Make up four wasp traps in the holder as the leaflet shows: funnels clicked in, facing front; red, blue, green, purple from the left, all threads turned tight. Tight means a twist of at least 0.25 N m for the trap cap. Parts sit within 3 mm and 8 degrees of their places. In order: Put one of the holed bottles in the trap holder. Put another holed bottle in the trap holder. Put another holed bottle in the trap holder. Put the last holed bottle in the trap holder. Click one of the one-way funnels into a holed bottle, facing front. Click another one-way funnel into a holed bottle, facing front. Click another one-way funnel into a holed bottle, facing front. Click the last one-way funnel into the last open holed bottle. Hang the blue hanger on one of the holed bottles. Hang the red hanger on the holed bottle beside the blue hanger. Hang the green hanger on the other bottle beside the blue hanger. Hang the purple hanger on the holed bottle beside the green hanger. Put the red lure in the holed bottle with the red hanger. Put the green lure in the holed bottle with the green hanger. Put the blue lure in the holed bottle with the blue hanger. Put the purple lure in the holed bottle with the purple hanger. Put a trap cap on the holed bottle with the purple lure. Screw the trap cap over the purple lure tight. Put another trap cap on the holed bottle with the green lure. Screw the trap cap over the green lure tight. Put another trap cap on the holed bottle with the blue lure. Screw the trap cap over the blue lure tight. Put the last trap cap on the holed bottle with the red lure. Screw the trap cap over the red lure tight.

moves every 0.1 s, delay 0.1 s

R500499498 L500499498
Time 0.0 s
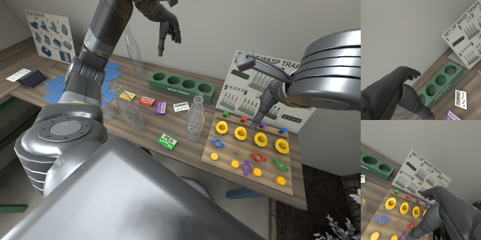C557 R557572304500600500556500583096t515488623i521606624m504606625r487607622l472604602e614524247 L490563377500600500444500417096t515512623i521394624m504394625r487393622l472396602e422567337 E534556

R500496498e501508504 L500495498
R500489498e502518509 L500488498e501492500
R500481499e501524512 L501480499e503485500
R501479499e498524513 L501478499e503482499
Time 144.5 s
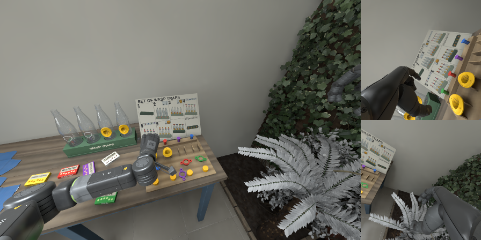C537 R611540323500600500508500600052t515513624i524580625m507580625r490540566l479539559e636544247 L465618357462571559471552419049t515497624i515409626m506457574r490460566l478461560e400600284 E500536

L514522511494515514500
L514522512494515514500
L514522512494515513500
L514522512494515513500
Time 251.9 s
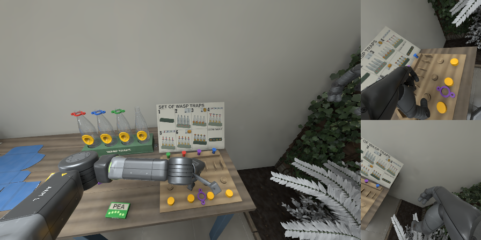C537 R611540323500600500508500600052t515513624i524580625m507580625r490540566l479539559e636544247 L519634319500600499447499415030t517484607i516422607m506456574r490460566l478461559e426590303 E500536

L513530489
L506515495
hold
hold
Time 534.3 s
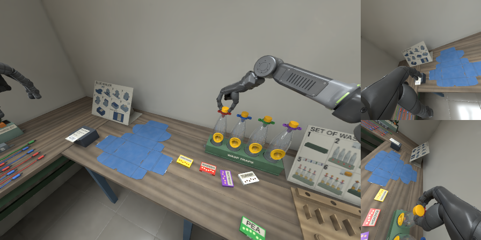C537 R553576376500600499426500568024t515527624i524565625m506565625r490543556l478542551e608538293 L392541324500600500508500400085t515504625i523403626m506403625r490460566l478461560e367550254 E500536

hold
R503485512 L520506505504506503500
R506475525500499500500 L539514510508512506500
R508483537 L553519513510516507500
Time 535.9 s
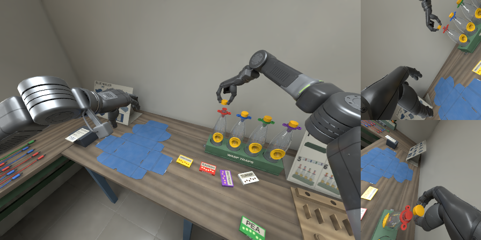C537 R557576393500600500425500566024t515527624i524565625m506565625r490543556l478542551e590541304 L455565343486586549439531427085t515504625i523403626m506403625r490460566l478461560e377560276 E500536

L551520513511517507500
L551520513511516507500e526515526
L550520513511516507500e526514524
L550520513511517508500
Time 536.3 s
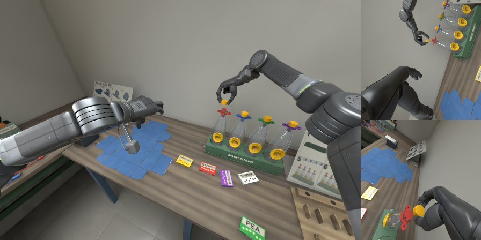C537 R557576393500600500425500566024t515527624i524565625m506565625r490543556l478542551e590541304 L474572349490577563422534447085t515504625i523403626m506403625r490460566l478461560e386566286 E500536

L550521514510517508500
L550520514511517507500
L550520514511516507500
L550520513511516507500
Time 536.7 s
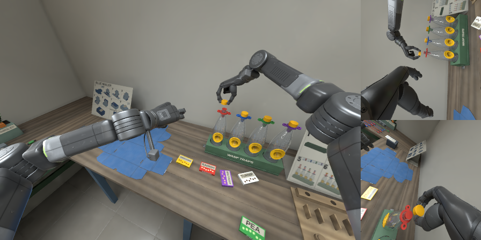C537 R557576392500600500425500566024t515527624i524565625m506565625r490543556l478542551e590541304 L493580355498567574409530471085t515504625i523403626m506403625r490460566l478461560e397571295 E500536

L550520514511516507500
L549521514510517507500
L549520514510517507500e531501515
L549519514511517507500e532496515
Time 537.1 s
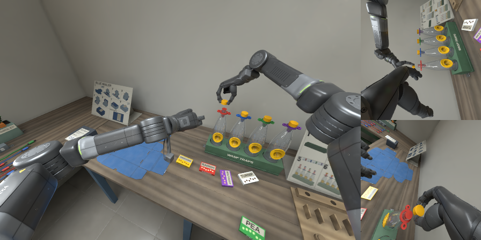C537 R557576392500600500425500566024t515527624i524565625m506565625r490543556l478542551e590541304 L513588361509557582403523494085t515504625i523403626m506403625r490460566l478461560e409576301 E500536

L549519515511517507500
L548520515511517507500
L548519515510516507500
L548520515510516507500
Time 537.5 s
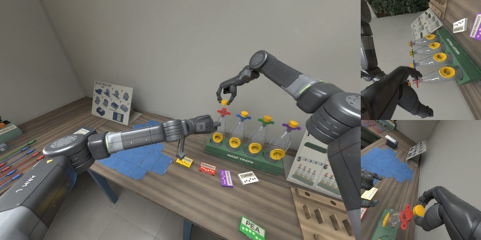C537 R557576392500600500425500566024t515527624i524565625m506565625r490543556l478542551e590541304 L532596367523546586403513519085t515504625i523403626m506403625r490460566l478461560e422574307 E500536

L547518515510516507500
L535513512508513505500
L522507508506508503500
L508502503
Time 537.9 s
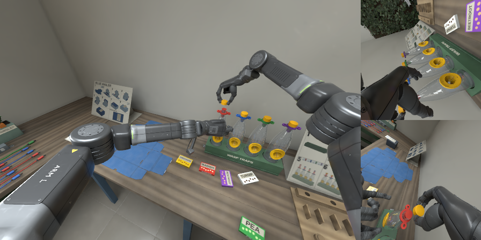C537 R557576392500600500425500566024t515527624i524565625m506565625r490543556l478542551e590541304 L549602373535538585407501537085t515504625i523403626m506403625r490460566l478461560e438567311 E500536

L502500500501501501500
hold
hold
hold
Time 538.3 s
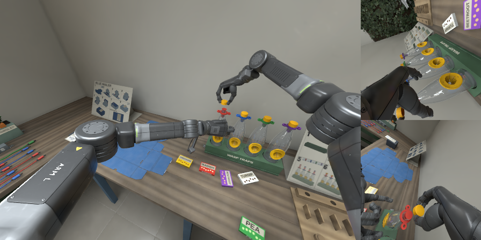C537 R557576392500600500425500566024t515527624i524565625m506565625r490543556l478542551e590541304 L551603374536537586408500539085t515504625i523403626m506403625r490460566l478461560e442565312 E500536

hold
hold
R498498498 L498498498
R496498497 L497498497
hold
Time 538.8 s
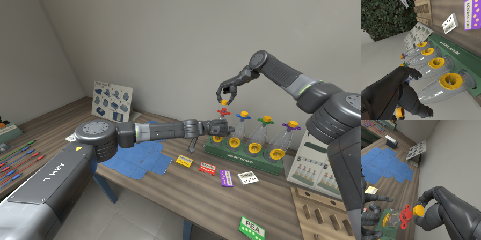C537 R557576392500600500425500566024t515527624i524565625m506565625r490543556l478542551e590541304 L551603374536537585408500539085t515504625i523403626m506403625r490460566l478461560e442565312 E500536

R498498498
hold
hold
Rt502509499i500495499m500495498 L504506509
L509512518500501499500t500498500i500501500m500503500
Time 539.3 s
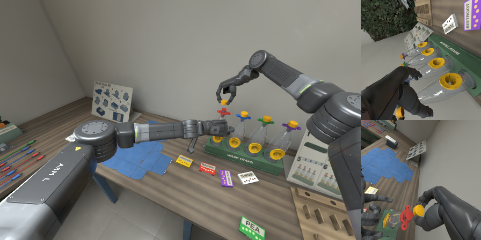C537 R556576392500600500425500566024t515527624i524565625m506565625r490543556l478542551e590541304 L550603373536538585408500539085t515504625i523403626m506403625r490460566l478461560e441565312 E500536

L512514523t500497500m500502500
L511511522t500487501i500506501m500507500r500500498l501499498
Rt500507498i499497499m499496499 L508509519t500498500i500502500m500501500r500501500l501500500
Rt499505498m500498499l501500501 L506508516t500491500i500504500m500506500r500500499l500500499
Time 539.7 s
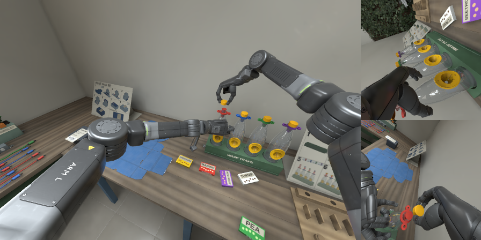C537 R556576392500600500425500566024t516526625i524565626m506565625r490543556l478542551e590541304 L554608381537537585408500540078t515499625i523405626m506406625r490460566l479461559e452563312 E500536

Rt499504499i499498500r500499501l501499502 L503504509t500505499i500499499m500498500r500500501l500500501
Rt500506498i500497499r500499502
Rt501509498i500496499m500496499
Rt501510498r500500499l500500499 Lt500498500i500502500m500504500
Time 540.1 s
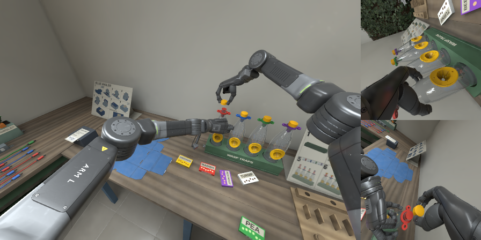C537 R556576392500600500425500566025t515526624i524565626m506565624r490542557l479541552e590541304 L556610386537537585408500540076t515498625i523407626m506407625r490460566l479461559e459562311 E500536

Ri499495499m500495499r500501498l500501499 Lt500491500i500508500m500510500
Rl500501499 Lt500488500i500512500m500512500
L499499499t500489500i500512500m500512500
Lt500501500m500511500
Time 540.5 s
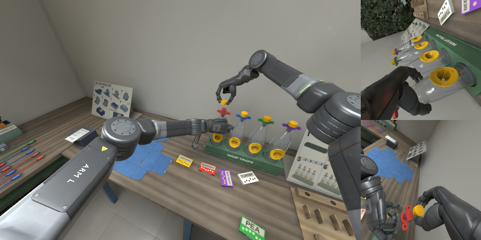C537 R556576392500600500425500566024t515526624i524565626m506565625r490543557l478542551e590541304 L556610386537537585408500540062t515492624i523414625m506416625r490460566l479461559e459562311 E500536

Lt501489500i500503500m500503499r500500499l500500499
Lt502475497i500507499m500506498r500500497l500500497
Lt502463494i499511499m500509497l501500497
Lt502468494i499514499m500513497r500500497
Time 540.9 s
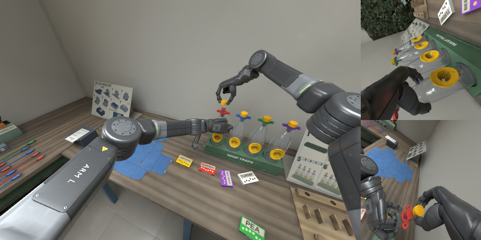C537 R556576392500600500425500566024t515526624i524565626m507565625r490543556l478542551e590541304 L556610386537537585408500540057t515490625i524417625m506419625r490460565l478461558e459562311 E500536

Lt503468493i499519498m500518496r500500497l501499498
L499499498l501500498
Lr500500497l500500498
Lr500500497l500500498
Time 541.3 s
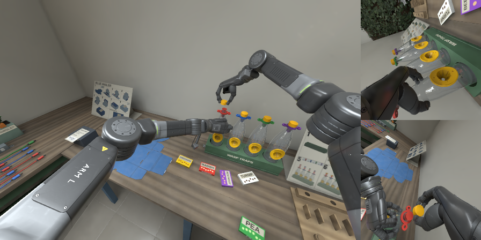C537 R556576392500600500425500566024t515526624i524565626m507565625r490543556l478542551e590541304 L556610386537537585408500540053t515486625i524418626m507420625r490460561l479460555e459562311 E500536

hold
Lm499516496r500499498l500499498
hold
R499499497501500501500
R500500495503500503500 Lr499499499l500499499
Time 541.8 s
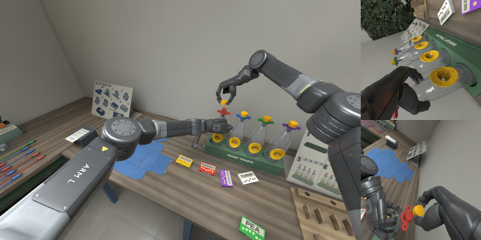C537 R556576392500600500425500566024t515526624i524565626m507565625r490543556l478542551e590541304 L556610386537537585408500540052t515487625i524418626m506420625r490459558l479460552e459562311 E500536

R502501493504500505500
R502502493504500505500
R502501493504500505500 Lr500499499
R501501493505500505500e518505490
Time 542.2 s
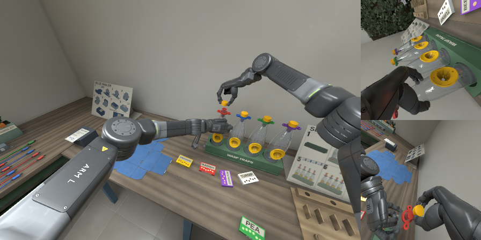C537 R557576391495600504425494566024t515526624i524565626m507565625r490543556l478542551e596542301 L556610386537537585408500540052t515487625i524418626m506420625r490459557l478459551e459562311 E500536

R502501493505500506500e518505490
R502502492505500506500
R502502493504500505500
R502502493504500505500
